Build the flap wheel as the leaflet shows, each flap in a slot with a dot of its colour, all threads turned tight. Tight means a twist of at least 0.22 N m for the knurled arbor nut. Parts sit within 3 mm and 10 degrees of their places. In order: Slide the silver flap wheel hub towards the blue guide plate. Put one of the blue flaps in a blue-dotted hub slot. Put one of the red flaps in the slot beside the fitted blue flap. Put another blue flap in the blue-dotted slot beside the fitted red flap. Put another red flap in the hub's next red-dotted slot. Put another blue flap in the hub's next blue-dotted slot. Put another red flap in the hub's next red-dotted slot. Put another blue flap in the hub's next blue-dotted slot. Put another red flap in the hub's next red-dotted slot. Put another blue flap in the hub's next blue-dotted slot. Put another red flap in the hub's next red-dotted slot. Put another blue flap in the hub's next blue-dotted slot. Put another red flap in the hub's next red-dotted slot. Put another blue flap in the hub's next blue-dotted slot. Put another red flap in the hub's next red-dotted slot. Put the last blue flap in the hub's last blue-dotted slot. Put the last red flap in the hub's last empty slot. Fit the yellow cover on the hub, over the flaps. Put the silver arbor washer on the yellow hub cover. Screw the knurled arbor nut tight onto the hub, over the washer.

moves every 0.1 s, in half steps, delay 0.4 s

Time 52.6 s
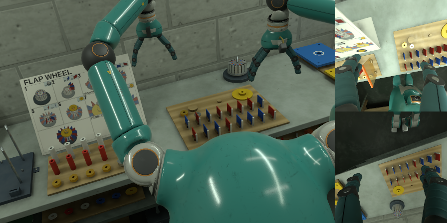C534 R566627471501600500400501497126t500425646i512574647m488574647e631589439 L469621512500600500600500502126t500575645i512426647m488426647e438586448

hold
B500499503
B501495512
B502489525
B503484538
B504479549
B505475558
B506472565
B507470571
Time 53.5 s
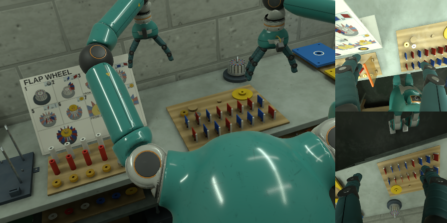C534 R564627474501600500400501492126t500425646i512574647m488574647e630589444 L465621510500600500600500507126t500575645i512426647m488426647e438586446

B507468575
B507468577
B507468576
B507469573
B507471569
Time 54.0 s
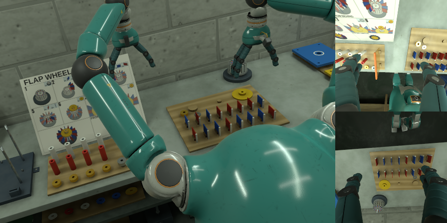C534 R553627485501600500405501469126t500425646i512574647m488574647e625589469 L448621496500600500595500531126t500575645i512426647m488426647e437586428

B506474563
B505477554
B503482544
B502487532
B502492520
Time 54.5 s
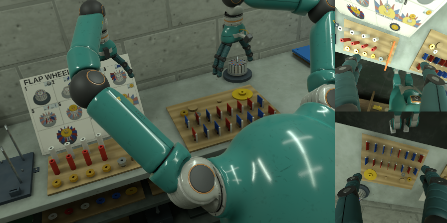C534 R537627493501600500417500444126t500425646i512574647m488574647e610589498 L433621475500600500583500556126t500575645i512426647m488426647e441586406

B501496508
hold
hold
hold
hold
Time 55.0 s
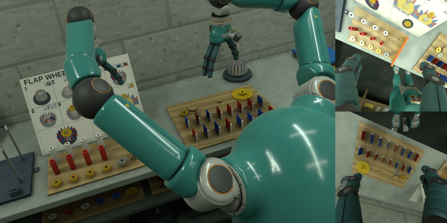C534 R529627495501600500425501434126t500425646i512574647m488574647e599589512 L428621464500600500575500566126t500575645i512426647m488426647e445586396

hold
E491503
E468510
E437519
E411526
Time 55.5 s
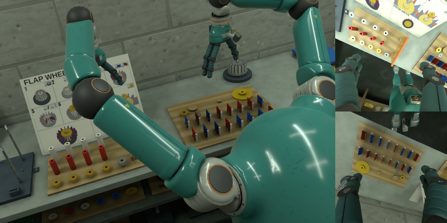C534 R529627495501600500425501434126t500425646i512574647m488574647e599589512 L428621464500600500575500566126t500575645i512426647m488426647e445586396

E403528
E418524
E448516
hold
hold
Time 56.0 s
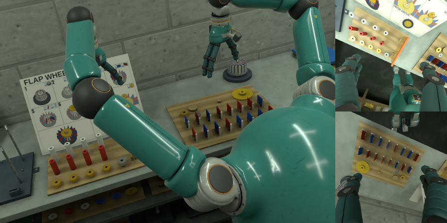C534 R529627495501600500425500434126t500425646i512574647m488574647e599589512 L428621464500600500575500566126t500575645i512426647m488426647e446586396

hold
hold
hold
hold
R503500507t500505500i500495500m500495500 L503500492
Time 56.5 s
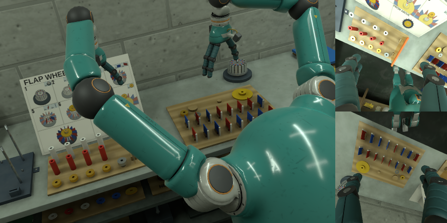C534 R529627495501600500425500434126t500425646i512574647m488574647e599589512 L428621464500600500575500566126t500575645i512426647m488426647e446586396

R507500517t500512500i500488500m500488500 L507500479
R515500543t500511500i500489500m500489500 L516498450
R526500569t500505501i500499500m500499500 L527498419
R536500595t500510502i500493502m500493502 L537500393
R543500612t500500499i500497499m500497499e535524508 L542502377e464532383
R546502619t500499498i500498499m500498499e530520505 L543512371e461556387
R544502618t500498499i500502499m500502499 L541526369e469564390
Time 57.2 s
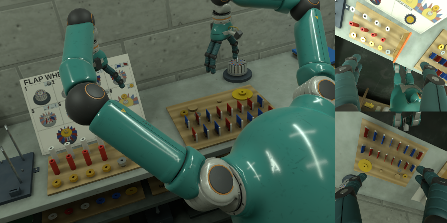C534 R531627502501600500425500434109t500436646i512562647m488562647e601591513 L431621457500600500575500566126t500575645i512426647m488426647e444585389

R544504620t500514501i500491501m500491501 L543540369e479570391
R546510621t500501500i500499500m500499500 L542552373e493570392
R546530621t500505500i500495500m500495500 L539558385e504568397
R544548620t500494499i500504499m500504499 L532554404
R544562620 L520540436
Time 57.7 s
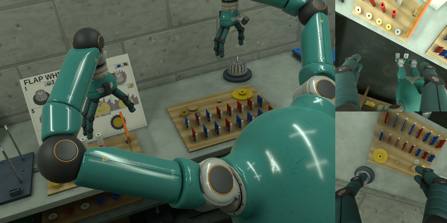C534 R542627533500600499425499434105t500438646i512561647m488561647e609597515 L442625424499600501575500566126t500575645i512426647m488426647e435595358

R544570618 L511524467
R538574607 L504510488
R531574588
R521570560t500499500
R509564532e499520508 L500500500
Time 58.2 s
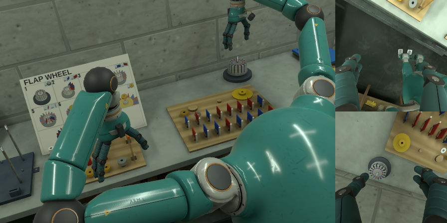C534 R554638565500600499425499434101t500440646i512559647m488559647e608604519 L451638399500600501575500566126t500575645i512426647m488426647e437611333

R502546512e506510503
R499526504
hold
hold
R500500500
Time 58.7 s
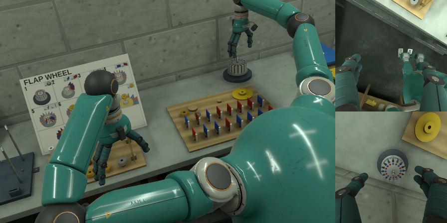C534 R560656582500600499425499434103t500439646i512559647m488559647e603611523 L451639398500600500575500566126t500575645i512426647m488426647e437612332

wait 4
R496506501
R491514503
R487530506
R487542508
R487550506
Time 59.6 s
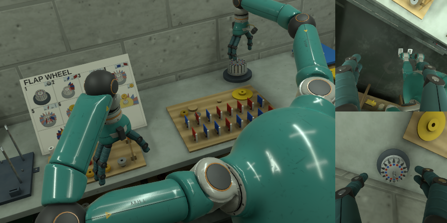C534 R560658583500600500425500434104t500439646i512559647m488559647e604612523 L451639398500600500575500566126t500575645i512426647m488426647e437612332

R487554506
R491554503
R498548502
R502534500
R500518500
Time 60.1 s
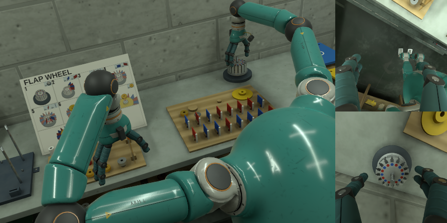C534 R557669584500600500425500434104t500439646i512559647m488559647e602616524 L451639398500600500575500566126t500575645i512426647m488426647e437612332

R500508500
hold
hold
Rt500505500i500496500m500496500
Rt500506500i500495500m500495500
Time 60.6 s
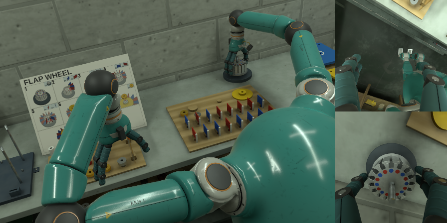C534 R556678584500600499425499434104t500439646i512559647m488559647e602620525 L451639398500600500575500566126t500575645i512426647m488426647e437612332

Ri500495500m500495500
Ri500495500m500495500
Ri500495500m500495500
Rt500502500i500495500m500495500
Rt500503500i500495500m500495500
Rt500504500i500495500m500495500
Rt500504500i500495500m500495500
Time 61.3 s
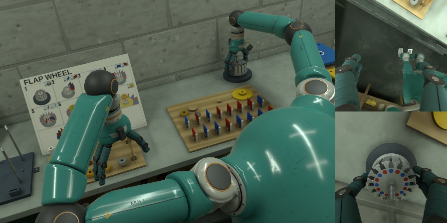C534 R556678584500600500425499434093t500444646i512554647m488554647e602620525 L451639398500600500575500566126t500575645i512426647m488426647e437612332

Rt500504500i500499500m500499500
Rt500504500
Rt500504500
Rt500504500i500495500m500495500
Rt500515499i500485499m500485499
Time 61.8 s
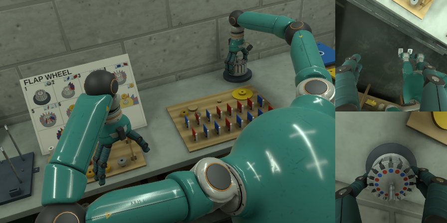C534 R556678584500600500425499434082t500448646i512548646m488548646e602620525 L451639398500600500575500566126t500575645i512426647m488426647e437612332

Rt500527497i500477498m500477498
Rt500531495i500475497m500475497
Rt500532494i500474497m500474497
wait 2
R502500500i500473496m500473496
R506500501
R518498501
R532498503500500498500
R548500502e530490491
R563498500
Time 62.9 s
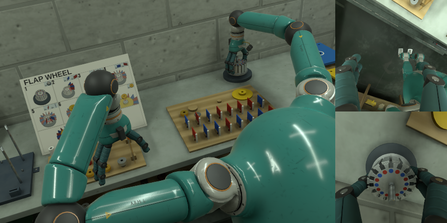C534 R556678584499600499425499434076t500453645i512546646m488546646e602620525 L451639398500600500575500566126t500575645i512426647m488426647e437612332

R574498496
R572500493
R569500489
R569498487
R570498483
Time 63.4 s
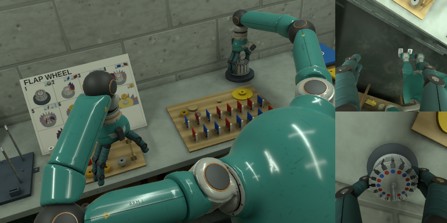C534 R561678584499600500426499433076t500456645i512549646m488549646e607619524 L450639398500600500575500566126t500575645i512426647m488426647e437612332

R568500478
R563500472
R562498469
R558498465
R557498462
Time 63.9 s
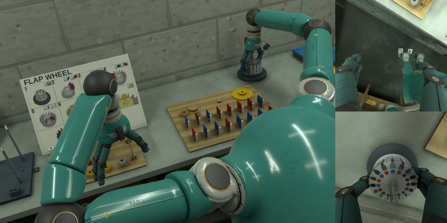C534 R575678582499600500425499434076t500456645i512548646m488549646e619618521 L450639398500600500575500566126t500575645i512426647m488426647e437612332

R553498458
R550500455
R548500453
R544498450
R543498448
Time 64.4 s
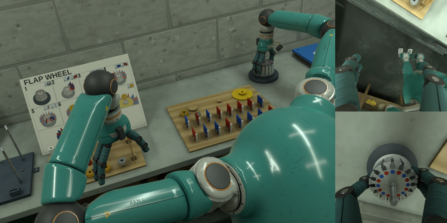C534 R587678576499600500425499434076t500456645i512548646m488549646e632618514 L451639399500600500575500566126t500575645i512426647m488426647e437612332

R541498448498500498500
R537500445
R533500445
R526498449i500479498m500474497e531508469
R514498464t500534492i500484497m500470495e524510475
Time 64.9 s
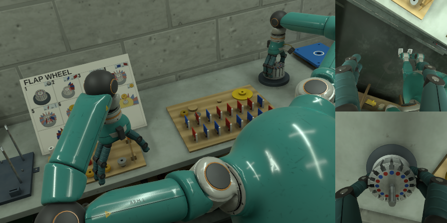C534 R596678566499600501425500434076t500453645i512545646m488547646e643618506 L451639399500600500575500566126t500575645i512426647m488426647e437612332

R501498482t500529492i500486497m500470494
R495500493t500524492i500484496m500475494
R494498501t500519494i500485497m500479495
Rt500515495i500488497m500479494
Rt500511496i500491498m500479494
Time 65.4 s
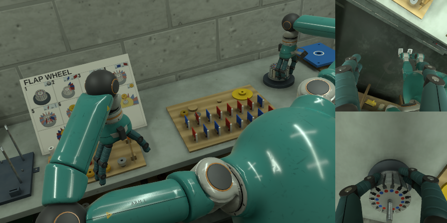C534 R604678554500600500424500434037t500473643i512522644m488531645e653620497 L451639398500600500575500566126t500575645i512426647m488426647e437612332

Rt500509497i500493499m500478493
Rm500479493
Rt500494504i500508504m500493499
Rt500471508i500530507m500521503
Rt500454509i500548506m500540502
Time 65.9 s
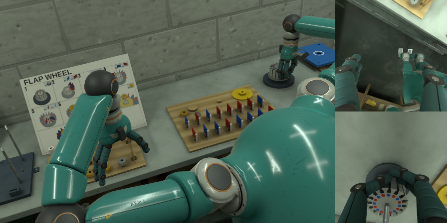C534 R604678552500600499425500434000t500494637i512504640m488518644e653620496 L451639398500600500575500566126t500575645i512426647m488426647e437612332

Rt500456504m500541500
Rt500460498i500530499m500529498
Rt500481498i500515498m500512498
Rt500494499m500503499
hold
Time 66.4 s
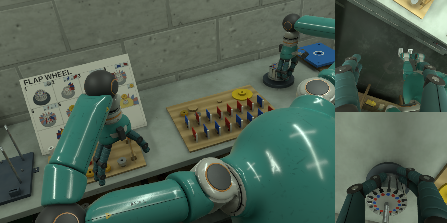C534 R604678553500600500425500434040t500473646i512528648m488532648e653620496 L451639398500600500575500566126t500575645i512426647m488426647e437612332

Rm500499500
hold
hold
R500498500
R500490500
R500480500
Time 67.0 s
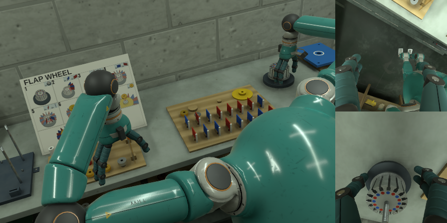C534 R604678553500600500425500434101t500440645i512558647m488558646e653620496 L451639398500600500575500566126t500575645i512426647m488426647e437612332

R500460500
R500440500
R498430500
R498430498
R500430500
R500434500
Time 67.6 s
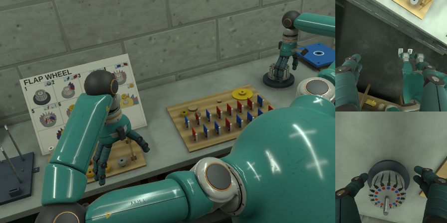C534 R604673553500600500425500434101t500440645i512558647m488558646e653620496 L451639398500600500575500566126t500575645i512426647m488426647e437612332

R500452500
R500472500
R500488500
hold
hold
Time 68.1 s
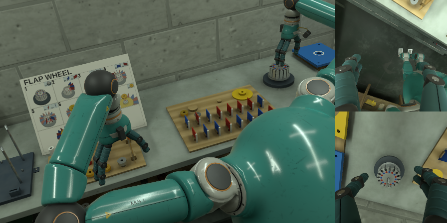C534 R604654553500600500425500434101t500440645i512558647m488558646e650618498 L451639398500600500575500566126t500575645i512426647m488426647e437612332

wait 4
B497498497
B489491490
B479483481
B471477474
B469476472
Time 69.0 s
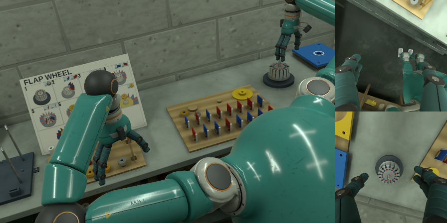C534 R604651553500600500425500434101t500440645i512558647m488558646e650618499 L451639398500600500575500566126t500575645i512426647m488426647e437612332

B473479476
B482486484
hold
hold
hold
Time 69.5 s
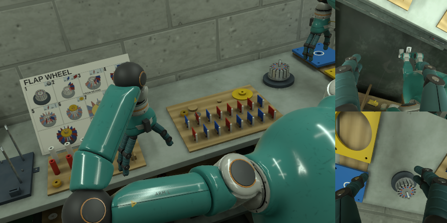C534 R634651546500600500420500440101t500440645i512558647m488558646e671618490 L469639404500600500580500559126t500575645i512426647m488426647e447612338

hold
hold
hold
hold
R498500506502500500500t500502500i500499500m500498500
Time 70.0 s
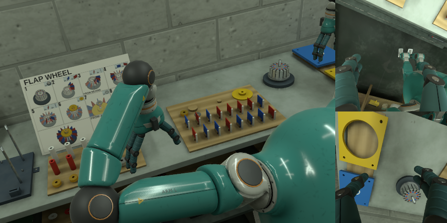C534 R639651544500600500419500441101t500440645i512558647m488558646e679618486 L471639405500600500582500558126t500575645i512426647m488426647e451612340

R497500514506502500500t500510500i500490500m500489500
R494498534518506501500t500512500i500488500m500487500
R487492559532510500500t500510500i500488500m500488500
R477482587546510501500t500506500i500488500m500488500
R468470608558510503500t500504500i500488500m500488500
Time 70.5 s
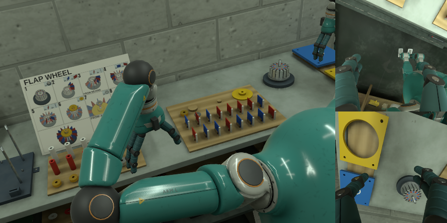C534 R639651545500600501419501442099t500441645i512557647m488557646e679618486 L472639405500600500582500558126t500575645i512426647m488426647e451612340

R457452618566506506500t500505500i500488500m500488500
R445436615570500506500t500507500i500488500m500488500
R434420604572494508500t500509500i500488500m500488500
R425408592572488510500t500512500i500488500m500488500
R414400573570480510500t500512500i500488500m500488500
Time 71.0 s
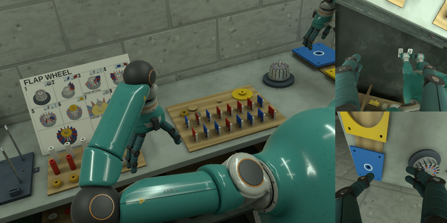C534 R633646567499592539414519453067t500454645i512538647m488537646e677617488 L472639405500600500582500558126t500575645i512426647m488426647e451612340

R403394555568476510500t500512500i500495500m500495500
R394388534565470512500t500511500i500494500m500495500
R385388513564464510500t500511500
R380394489560460507500t500505498i500493498m500493498
R376402469556454505500t500502500i500499500m500499500
